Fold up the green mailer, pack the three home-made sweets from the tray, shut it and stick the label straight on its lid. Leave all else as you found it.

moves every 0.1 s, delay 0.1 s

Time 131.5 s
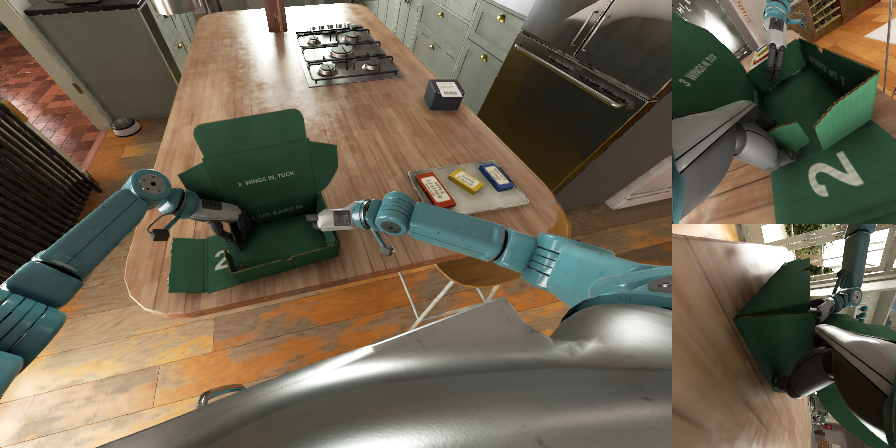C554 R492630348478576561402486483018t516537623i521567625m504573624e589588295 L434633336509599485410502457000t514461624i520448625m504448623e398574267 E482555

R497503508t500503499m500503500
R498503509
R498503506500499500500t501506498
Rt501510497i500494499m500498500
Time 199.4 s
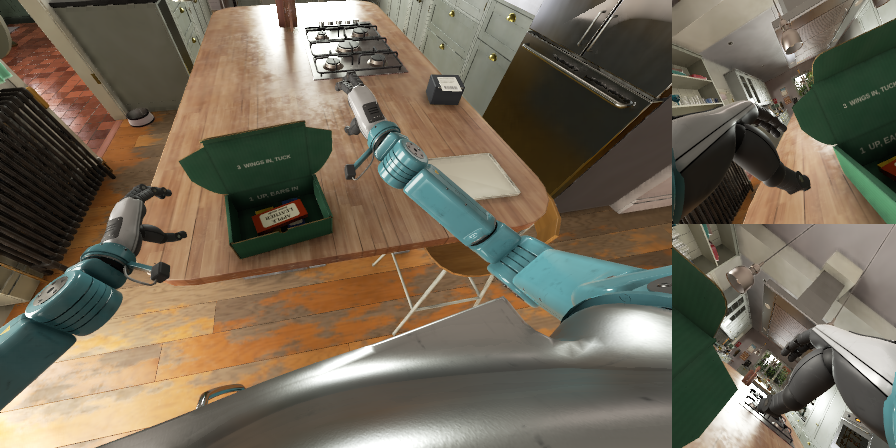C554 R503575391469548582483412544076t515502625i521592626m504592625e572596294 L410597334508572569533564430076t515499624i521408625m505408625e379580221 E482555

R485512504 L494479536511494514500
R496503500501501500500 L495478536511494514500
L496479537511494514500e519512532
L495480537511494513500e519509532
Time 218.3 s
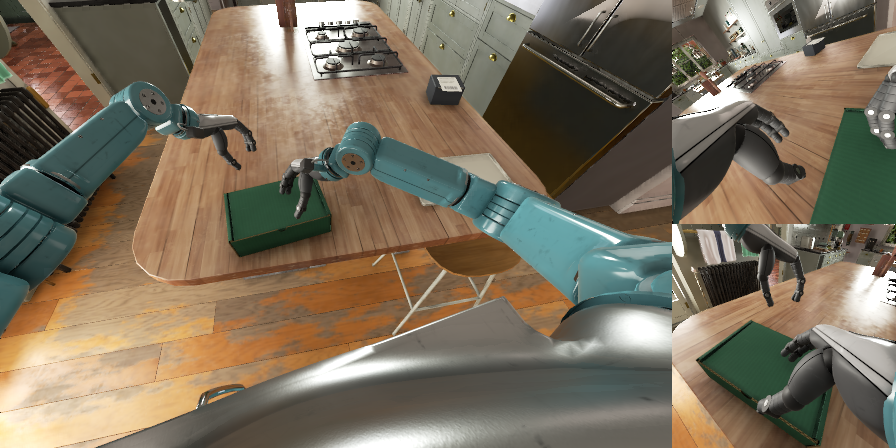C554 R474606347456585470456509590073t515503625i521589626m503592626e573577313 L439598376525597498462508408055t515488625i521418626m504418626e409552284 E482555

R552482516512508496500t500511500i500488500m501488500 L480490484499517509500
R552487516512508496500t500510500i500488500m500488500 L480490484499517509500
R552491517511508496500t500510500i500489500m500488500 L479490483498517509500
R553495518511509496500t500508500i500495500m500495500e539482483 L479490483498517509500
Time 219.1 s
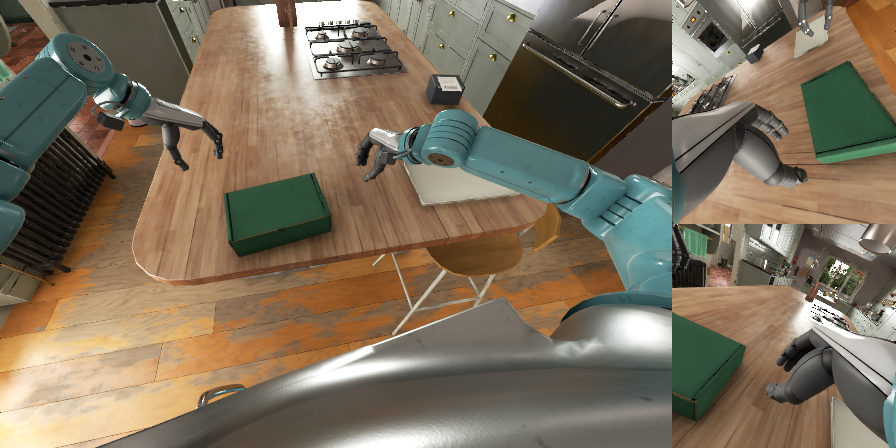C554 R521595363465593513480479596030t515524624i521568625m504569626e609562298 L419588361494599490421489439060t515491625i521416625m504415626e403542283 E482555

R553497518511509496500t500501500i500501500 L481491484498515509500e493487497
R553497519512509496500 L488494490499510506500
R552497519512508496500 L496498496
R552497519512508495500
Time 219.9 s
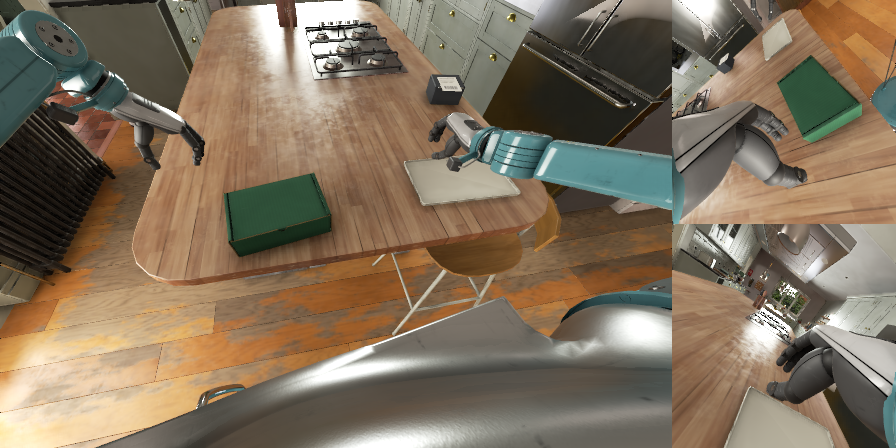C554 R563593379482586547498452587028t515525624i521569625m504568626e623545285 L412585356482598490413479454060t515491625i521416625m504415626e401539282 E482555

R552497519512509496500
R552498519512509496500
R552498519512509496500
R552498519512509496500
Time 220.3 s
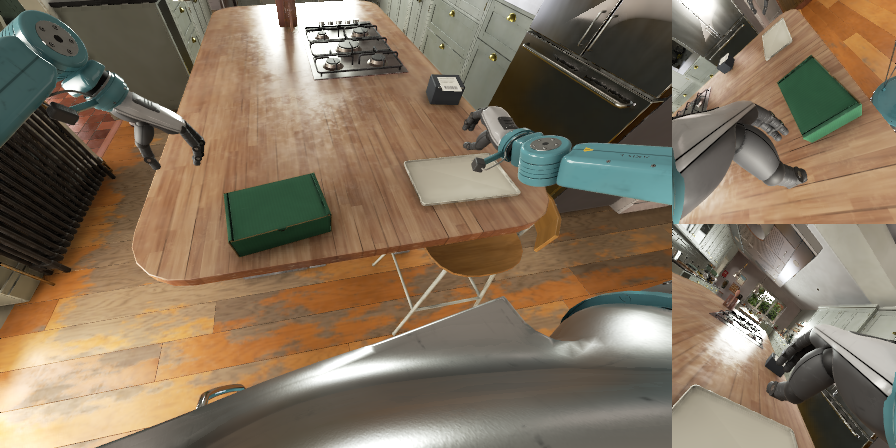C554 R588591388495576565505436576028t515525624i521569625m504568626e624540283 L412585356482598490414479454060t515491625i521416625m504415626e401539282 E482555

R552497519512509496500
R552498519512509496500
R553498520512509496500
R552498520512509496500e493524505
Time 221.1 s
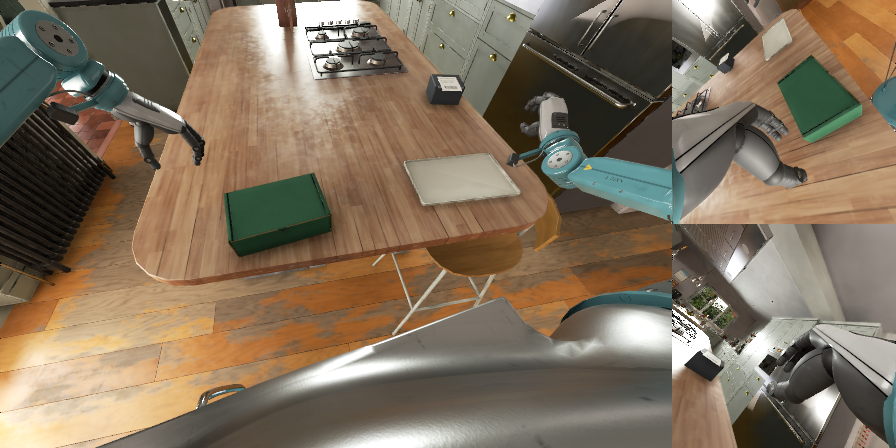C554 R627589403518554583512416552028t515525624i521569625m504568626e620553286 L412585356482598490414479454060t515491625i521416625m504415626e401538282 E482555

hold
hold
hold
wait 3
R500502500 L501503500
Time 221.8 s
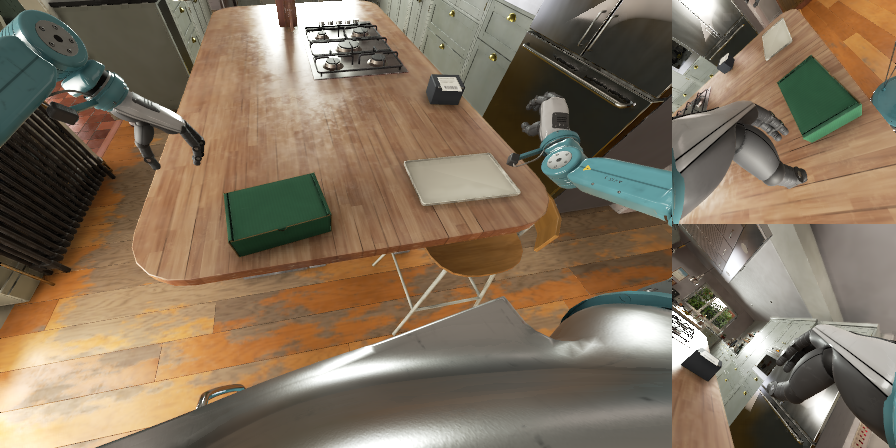C554 R627589403518553583512416552028t515525624i521569625m504568626e621553286 L413585356482598490414479454060t515491625i521416625m504415626e401539282 E482555

R500509501e499514498 L501509500e500517501
R500517501e499525497 L500517500e500532502
R500526500e499532497 L499526500e500539503
R500526501e498534497 L499527501e500537502
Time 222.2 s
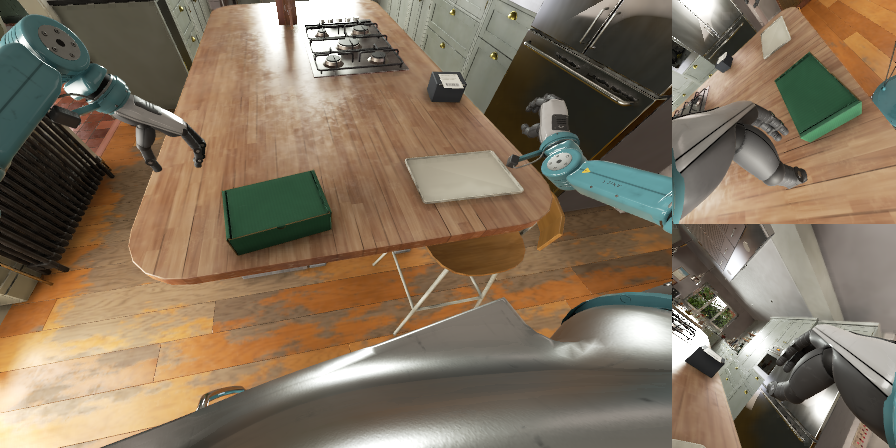C554 R628590402518554582512416552028t515525624i521569625m504568626e620557284 L413586355482598490413480454060t515491625i521416625m504415626e401544282 E482555

R500526500e498533497 L500525500e500534502
R500522500e499528498 L501521500e499530502
R500519500e499527497 L500520500e498528502
R500518500e499526497 L499519500e498527502
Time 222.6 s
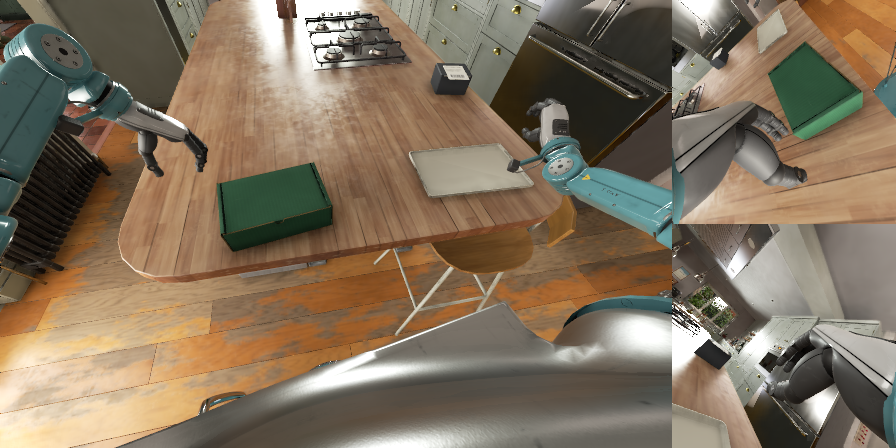C554 R628591400518554582511416552028t515525624i521569625m504568626e620561280 L414588353482598490414479454060t515491625i521416625m504415626e401549280 E482555

R500517500e498529496 L500518500e498527502
R499516500e497534494 L500516500e499528503
R500512499e495539491 L500511500e499526504
Re492533492 L500504499e500515502
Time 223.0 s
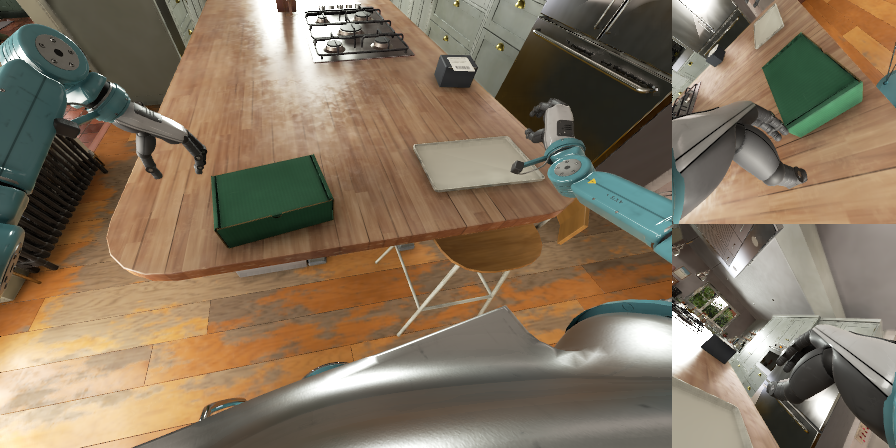C554 R629589397518554582512416552028t515525624i521569625m504568626e620566275 L414586350482598490414480454060t515491625i521416625m504415626e402552279 E482555

L500499499e501504501
R500498499501500500500
hold
hold
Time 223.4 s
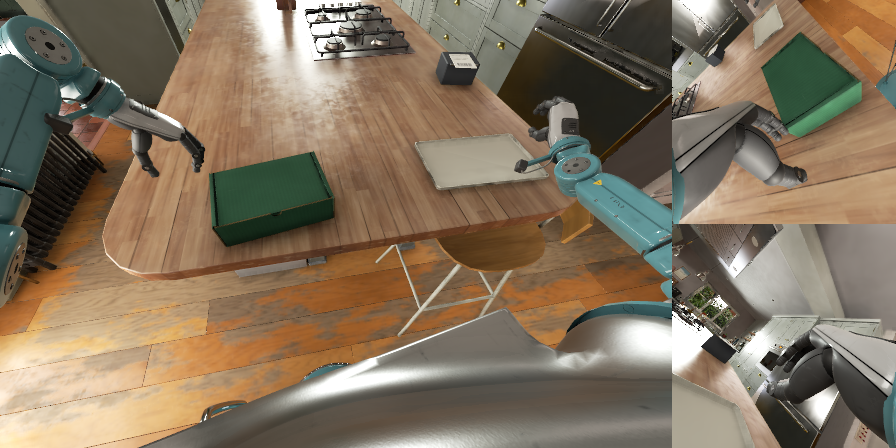C554 R629588397518553583512415552028t515525624i521569625m504568626e618570274 L414585350482598490414480454060t515491625i521416625m504415626e402552279 E482555

hold
B504497502
B512491505
B522483509
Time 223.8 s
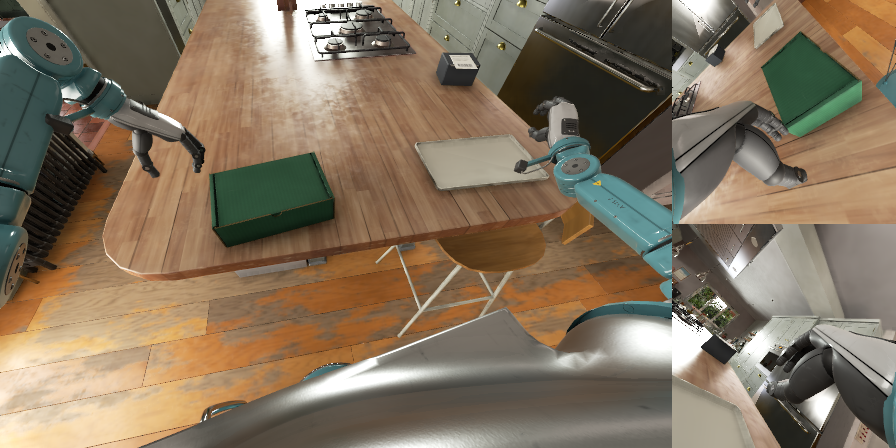C554 R629588397518553583512415552028t515525624i521569625m504568626e618570274 L414585350482598491414480454060t515491625i521416625m504415626e402552279 E482555

B532476513
B540470517
B546466519
B550464520
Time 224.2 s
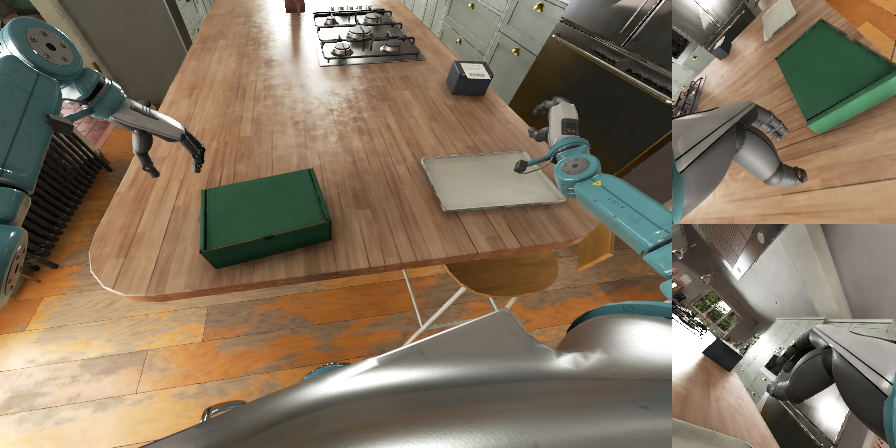C554 R629588397518553583512415552028t515525624i521569625m504568626e618570274 L414585350482598490414480454060t515491625i521416625m504415626e402552279 E482555

B551464521
B550464521
B546467519
B539471516
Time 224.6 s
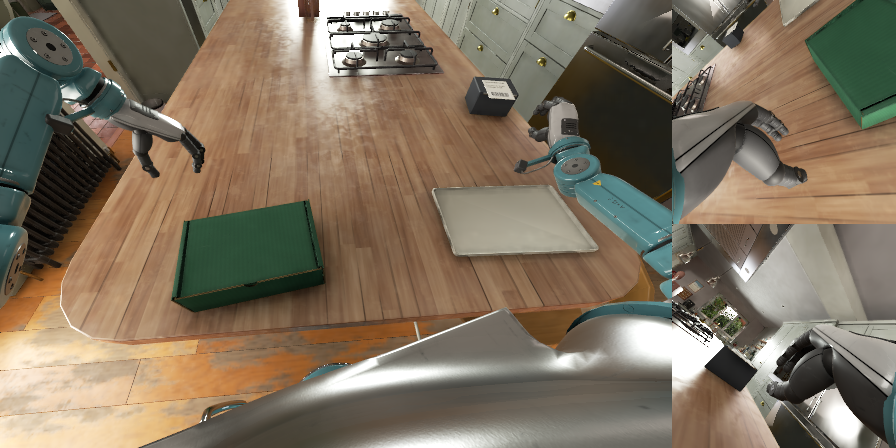C554 R629589397518553583512415552028t515525624i521569625m504568626e618570274 L414585350482598490414479454060t515491625i521416625m504415626e402552279 E482555

B531477513
B522484509
B512491505
hold
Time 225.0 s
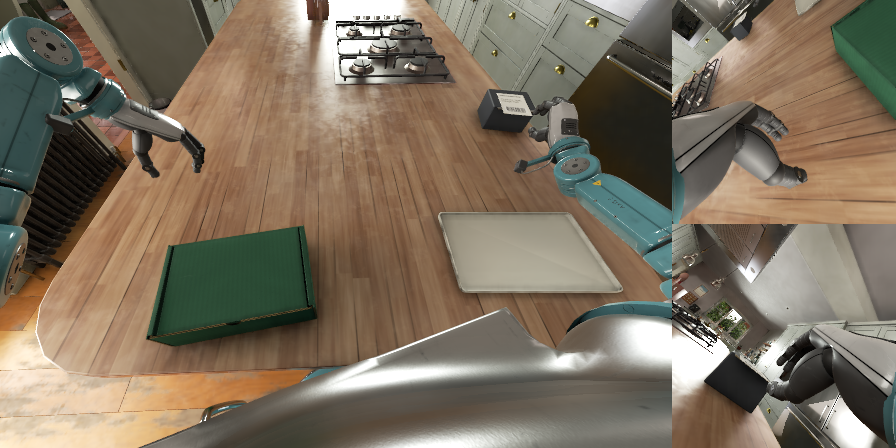C554 R629589397518553583512415552028t515525624i521569625m504568626e618570273 L414585350482598490414479454060t515491625i521416625m504415626e402552278 E482555

hold
hold
hold
hold
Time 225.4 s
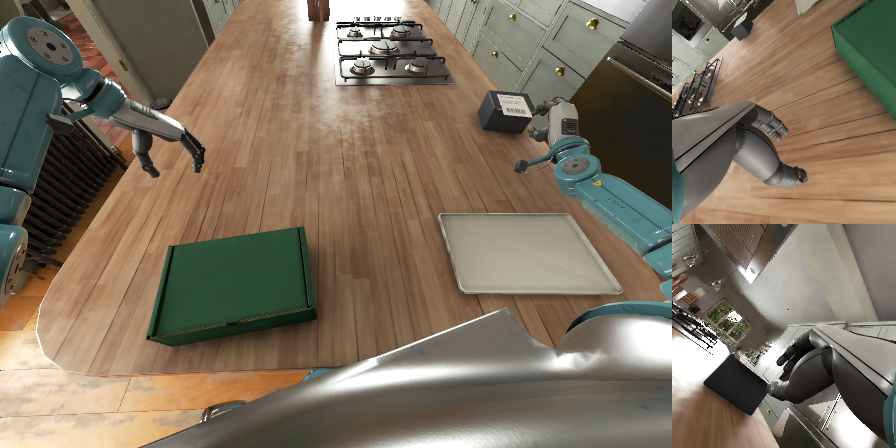C554 R629588397518553583512415552028t515525624i521569625m504568626e618570274 L414585350482598490414479454060t515491625i521416625m504415626e402552279 E482555

hold
hold
R498504511
R497509522
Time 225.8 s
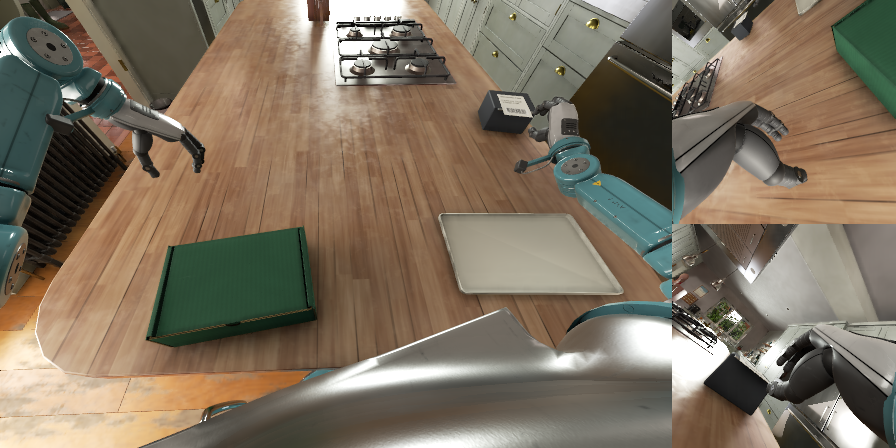C554 R629589398518553583511415552028t515525624i521569625m504568626e617571276 L414585350482598490414479454060t515491625i521416625m504415626e402552279 E482555

R495510528500499500500
R495510527
R498506522
R501503517
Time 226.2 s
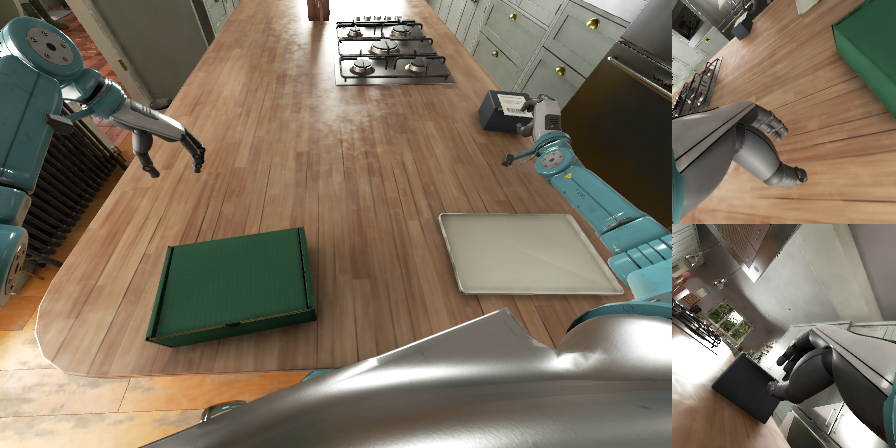C554 R628593409517553583511415552028t515525624i521569625m504568626e610574287 L414585350482598490414479454060t515491625i521416625m504415626e402552279 E482555

R503500514
R503499513
R502499508
hold
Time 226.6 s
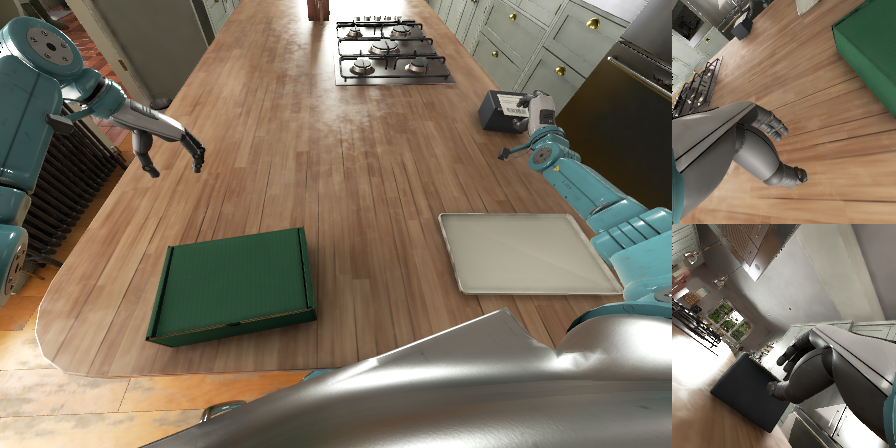C554 R629593414517553583511415552028t515525624i521569625m504568626e607572292 L414585350482598490414479454060t515491625i521416625m504415626e402552279 E482555

hold
R500500500t500502500i500498500m500497500
Rt500504500i500496500m500494500
Rt500504500i500496500
Rt500504500i500496500m500494500
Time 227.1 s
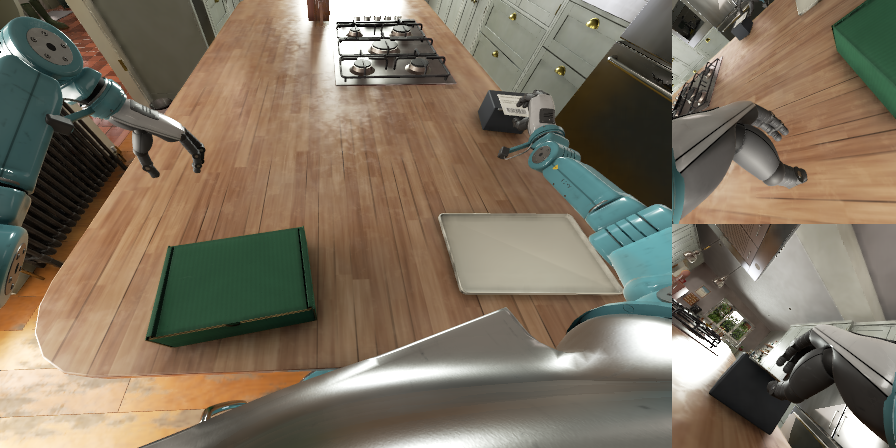C554 R629593414518553583511415552024t515527624i521567625m504566626e607571293 L414585350482598490414479454060t515491625i521416625m504415626e402552279 E482555

Rt500504500i500496500m500494500
Rt500504500i500496500m500494500
Rt500504500i500496500m500494499
Rt500504500i500496500m500494499
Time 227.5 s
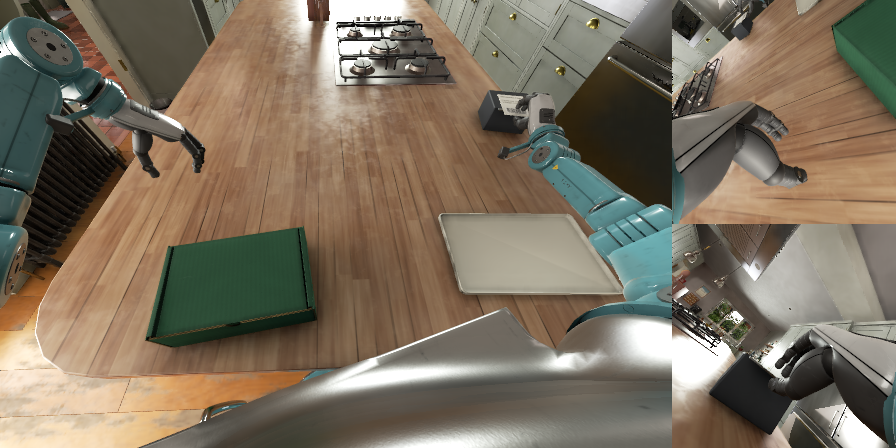C554 R629593414518553583511415552012t516533624i521561625m504557626e607571293 L414585350482598490414479454060t515491625i521416625m504415626e402552279 E482555

Rt499504500i500495500m500495500
Rt499504500i500495500m500496500
Rt500504500i500495500
Rt500499500i500495500m500500499
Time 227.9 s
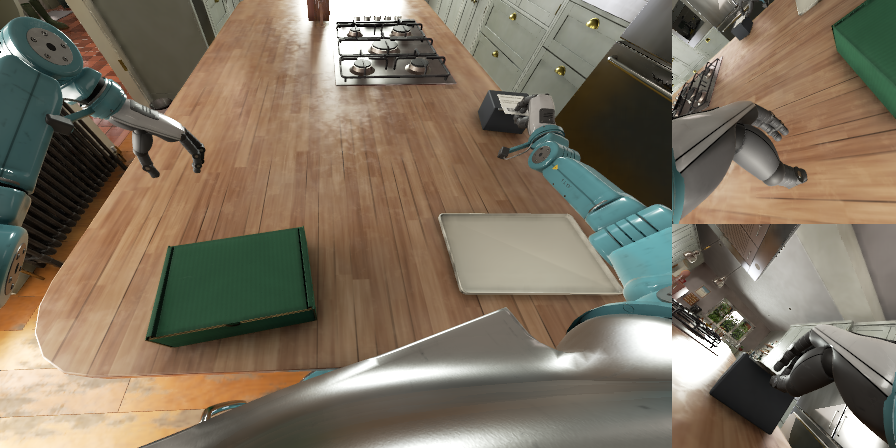C554 R629593414518553583511415552003t515536625i521556625m504552626e607571293 L414585350482598490414479454060t515491625i521416625m504415626e402552279 E482555

Rt500502500i500498500m500499500
Rt500507498i500498499m500497499
Rt501512496i500495497m500496498
Rt501514495i500493497m500495497
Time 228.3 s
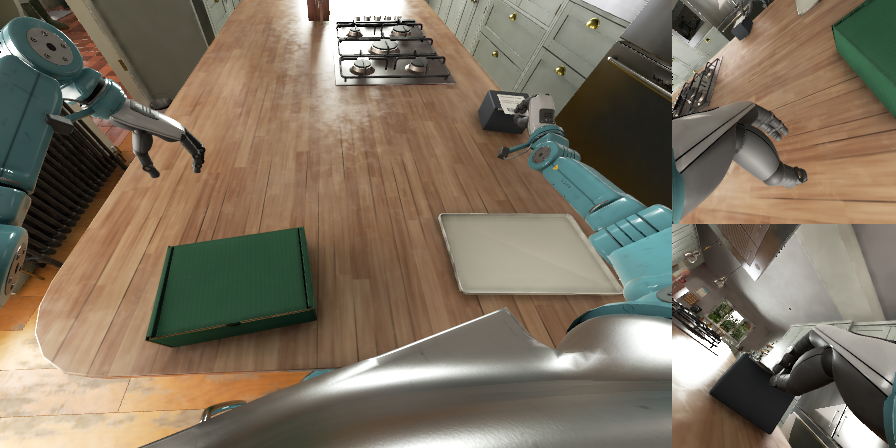C554 R629593414518553583511415552000t515537625i521553625m504552626e607571293 L414585350482598490414479454060t515491625i521416625m504415626e402552279 E482555

Rt501512496m501494497
Rm501493497
hold
hold
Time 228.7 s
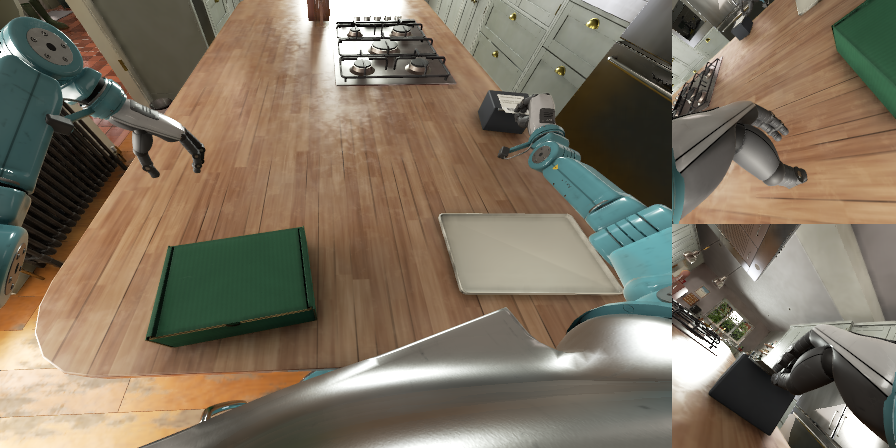C554 R629592414518553583511415552000t515539624i522552625m504552625e607571293 L414585350482598490414479454060t515491625i521416625m504415626e402552279 E482555

R500494499m500493497
R500487498i499494497
R500482496
R500479495
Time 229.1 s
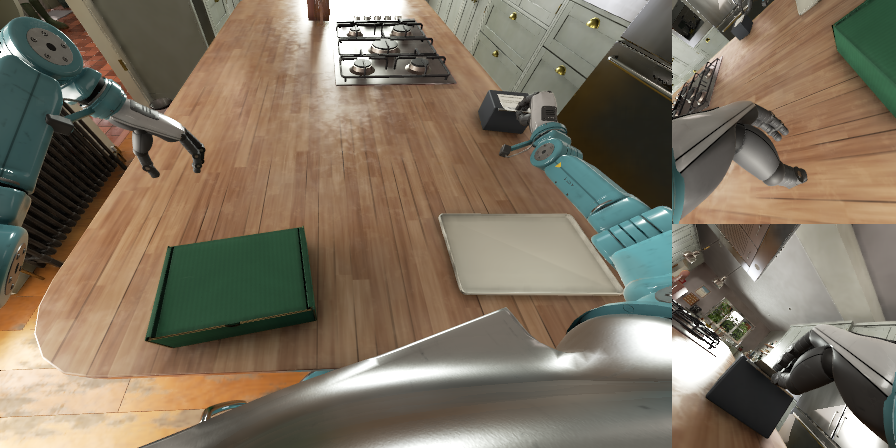C554 R629589414518553583511415552000t515541624i521552625m504551625e608572291 L414585350482598490414479454060t515491625i521416625m504415626e402552279 E482555

R499476494e507500489
R498474493501500500500
R498482494
R499493497
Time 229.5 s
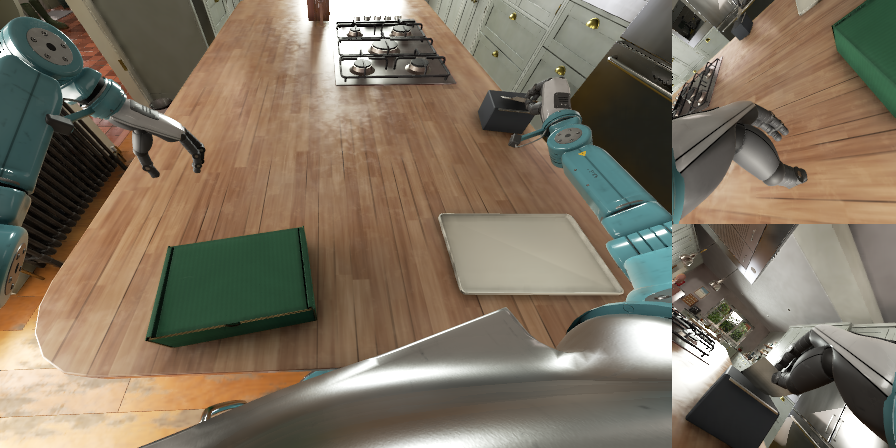C554 R628581412518553583511415552000t515541624i521552624m504551625e611571288 L414585350482598490414479454060t515491625i521416625m504415626e402552279 E482555

hold
hold
hold
R500498500e497503500 L500497500
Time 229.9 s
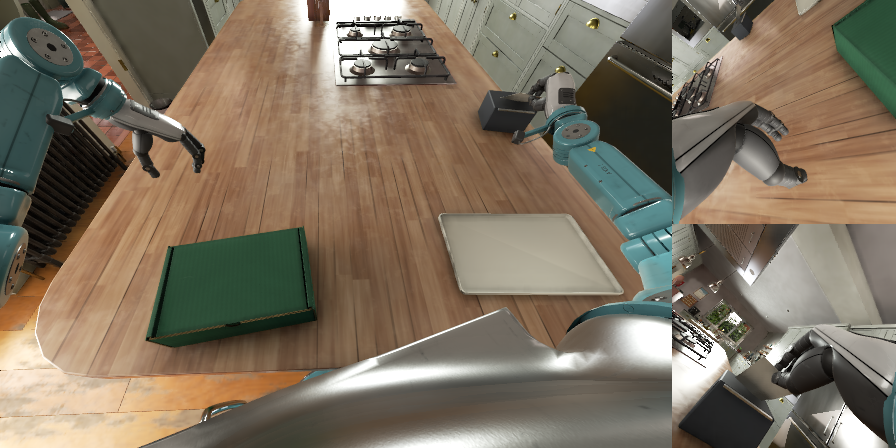C554 R628579411518553583511415551000t515541624i521552624m504551625e613569287 L414585350482598490414479454060t515491625i521416625m504415626e402552279 E482555

R500491500e491506500 L500491500e504493500
R500483499e487502500 L500483500e507485500
R500476499e489492500 L501476499e508478500
R500473499e494484500 L500473499e508474500
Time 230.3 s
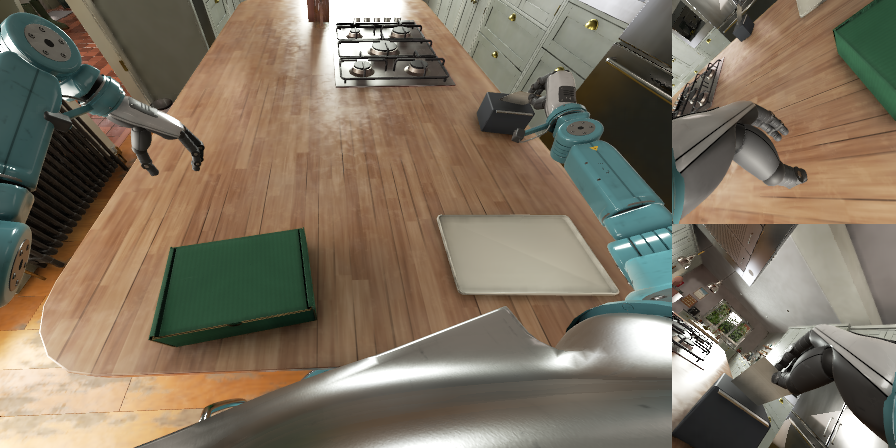C554 R628578412517553583511415551000t515541624i521552624m504551625e609573288 L414584351482598490414480454060t515491625i521416625m504415626e404550280 E482555

R500476500e495482501 L500476500e507475500
R500480500e494483501 L500480500e507477499
R500480500e495482501 L500480500e507476499
R500479500e495481501 L500480500e507476500
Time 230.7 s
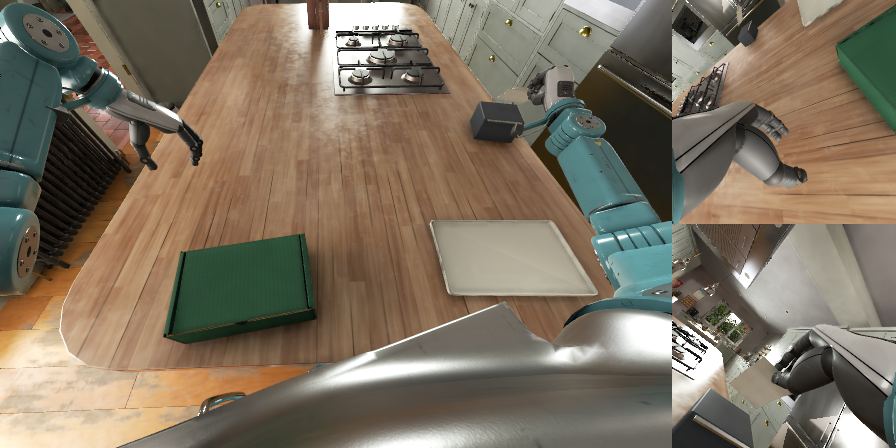C554 R627577414518553583511415551000t515541624i521552624m504551625e606574291 L413583353482598490414480454060t515491625i521416625m504415626e406549283 E482555

R500480500e495481501 L500480501e507476500
R500484501e494483502 L500483501e507477500
R500489501e491486502 L500488501e507480499
Re493493502 Le505490500
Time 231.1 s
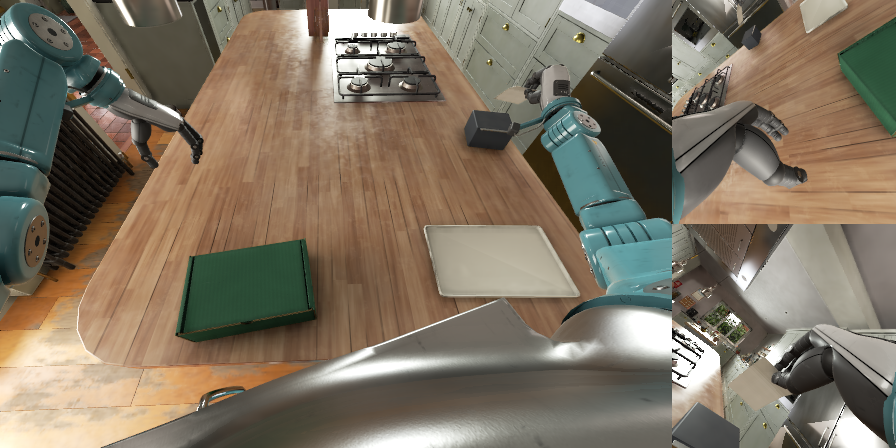C554 R626578416518552583511415551000t515541624i521552624m504551625e603576294 L413583355482598490414480454060t515491625i521416625m504415626e409548285 E482555

hold
hold
hold
L500499500
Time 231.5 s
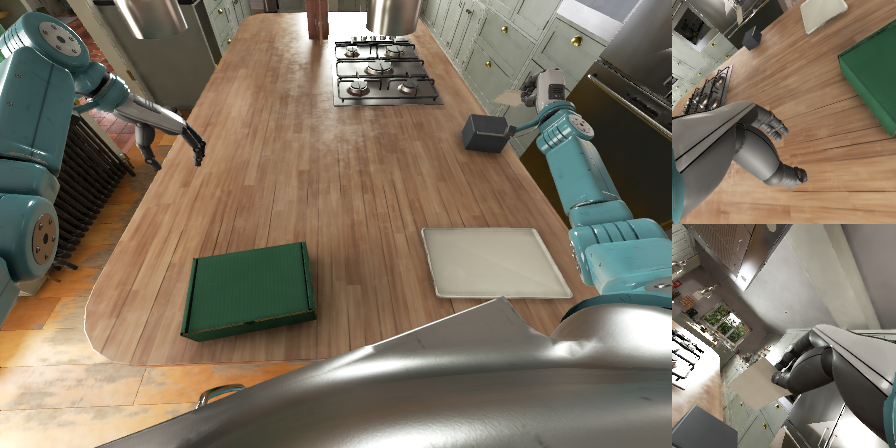C554 R626579417518553583511415551000t515541624i521552624m504551625e602578294 L413585356482598490414479454060t515491625i521416625m504415626e409549285 E482555

hold
B496503498
B488510495
B478518491
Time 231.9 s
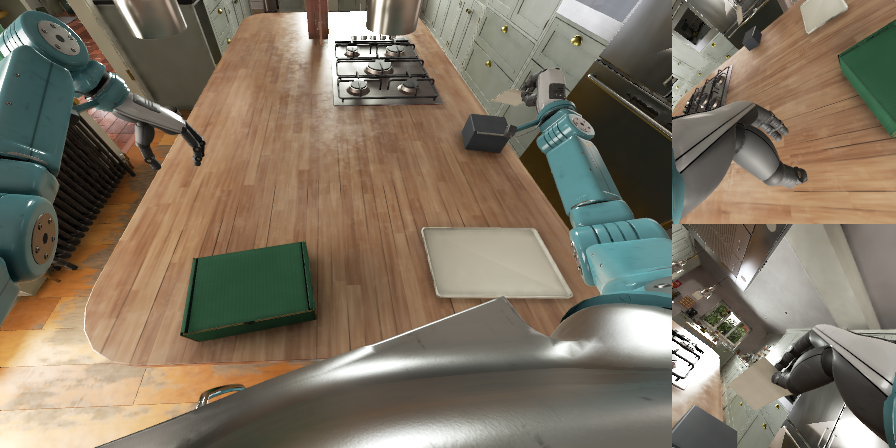C554 R626580417518553583511415552000t515541624i521552624m504551625e601577292 L412585355482598490414479454060t515491625i521416625m504415626e408549283 E482555

B468526486
Rt500509497m501494497 B460532482
B455536480
B452538480
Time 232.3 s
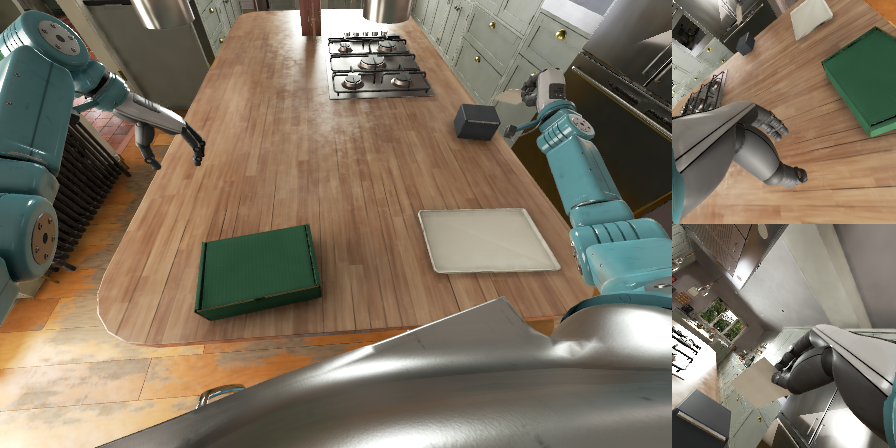C554 R626579417518553583511415551000t515541624i521552624m504550625e602578294 L413585356482598490414479454060t515491625i521416625m504415626e409549285 E482555

B452539480
B455537480
B459533482
B466527485
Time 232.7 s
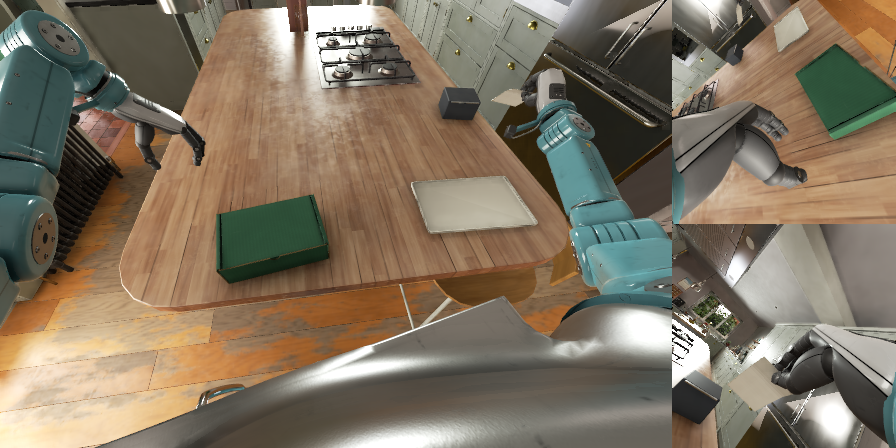C554 R626579417518552583511415551000t515541624i521552624m504550625e602578292 L413585356482598490414479454060t515491625i521416625m504415626e409549284 E482555

B475520489
B486512493
R500502503499500500500
hold
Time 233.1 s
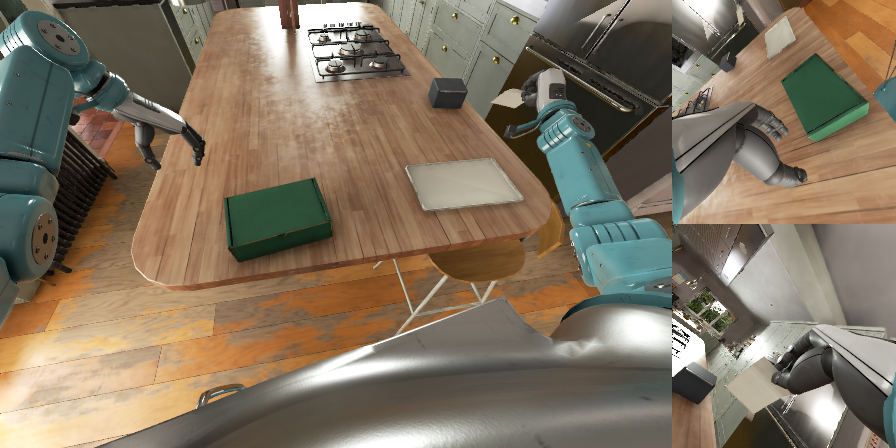C554 R626579417518552583511415551000t515541624i521552624m504550625e602577295 L413585356482598491414480454060t515491625i521416625m504415626e409549286 E482555

hold
hold
hold
hold
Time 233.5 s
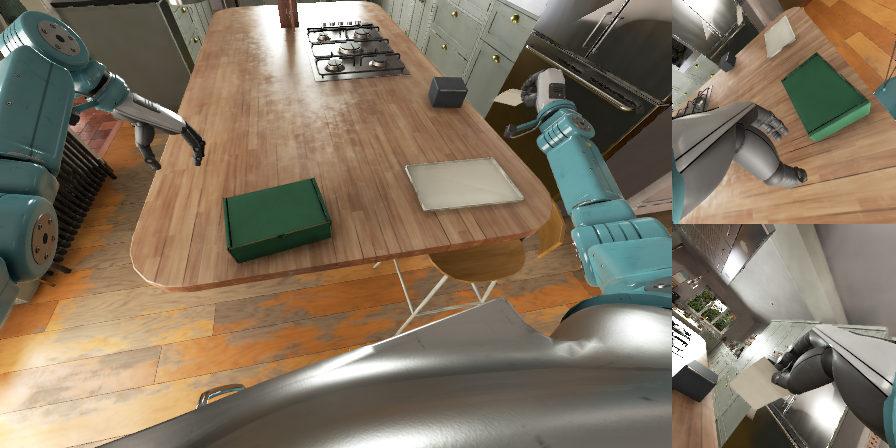C554 R626579417518553583511415552000t515541624i521552624m504550625e602577294 L413585356482598490414479454060t515491625i521416625m504415626e409549285 E482555

hold
hold
hold
R479502489501498500500
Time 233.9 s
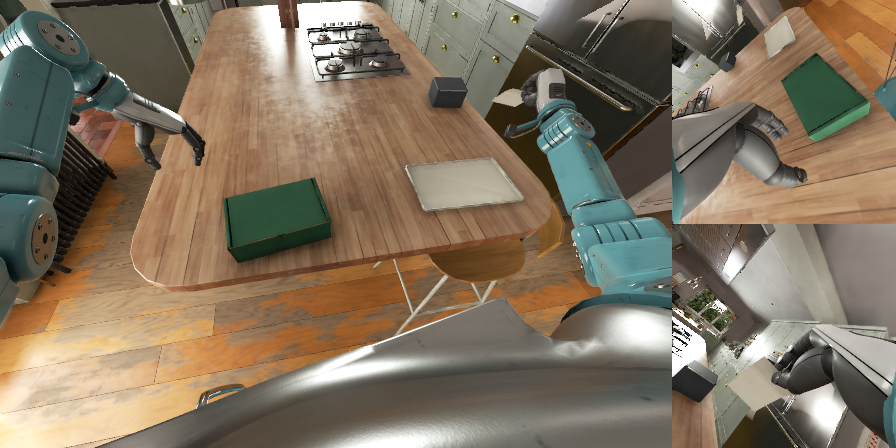C554 R626579417518553583511415552000t515541624i521552624m504550625e602577294 L413585356482598490414479454060t515491625i521416625m504415626e409549285 E482555

R459505479502496500500
R449507473502495500500
R449505473502495500500
R449506473502495500500
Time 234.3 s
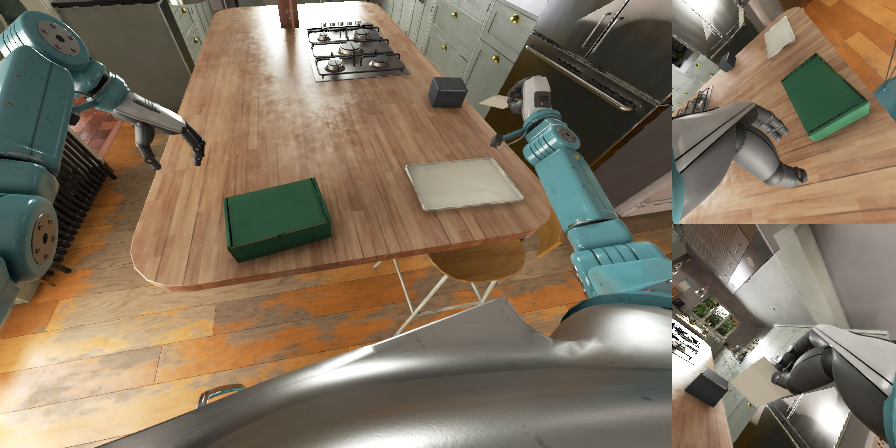C554 R612581410514551585509414551000t515541624i521552624m504550625e603583285 L413585356482598490414479454060t515491625i521416625m504415626e409549285 E482555

R449506474502495500500e492518476
R449506474502495501500e490517478
R449506474502495501500e487518480
R449506474502495500500
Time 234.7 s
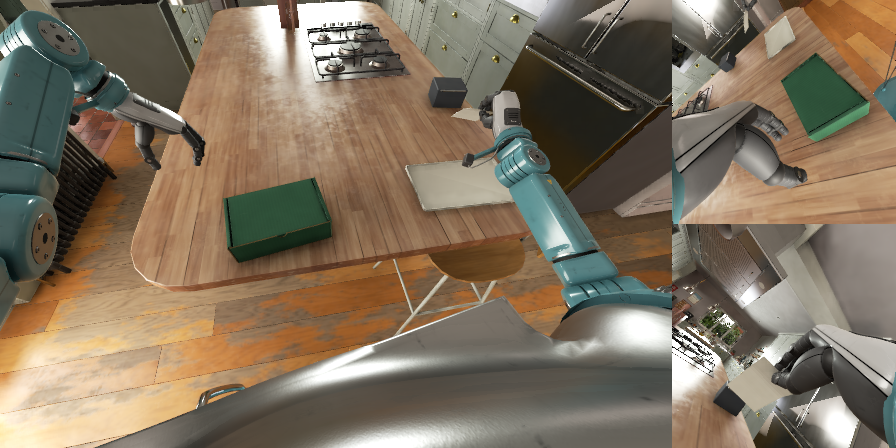C554 R591583399508549587506413549000t515541624i521552624m504550625e600591275 L413585356482598490414479454060t515491625i521416625m504415626e409549285 E482555

R450506474502495500500
R450506474502495500500m500493496
R449506474502495500500e477516482
R449506474502495500500e476515482
